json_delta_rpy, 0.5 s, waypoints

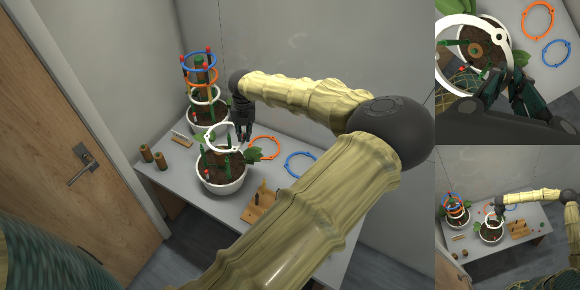R 794 -45 309, 0 0 -100, 43 -90 0, 16. Base. Camera 206 -347 1051, 52 38 -77, 49 -87 -10

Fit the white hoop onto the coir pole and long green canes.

{"arm": {"position": {"x": -8.6, "y": 32.9, "z": -35.7}, "rotation": {"roll": 0.3, "pitch": 0.0, "yaw": -0.7}, "grip": 0.00}}
